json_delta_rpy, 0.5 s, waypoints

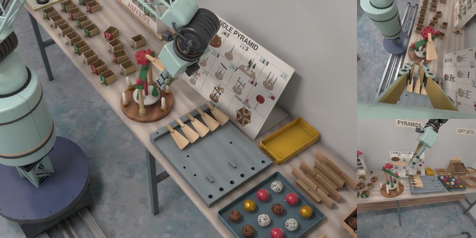R 220 -628 236, 12 44 -89, 96 -27 0, 17. Base. Camera -647 -1267 1281, 54 37 -75, 56 -83 -1

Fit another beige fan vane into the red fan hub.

{"arm": {"position": {"x": -18.5, "y": -29.7, "z": -153.9}, "rotation": {"roll": -0.9, "pitch": 0.3, "yaw": -4.4}}, "base": {"forward": 0.1, "left": 0.1, "turn_left": 0.0}}
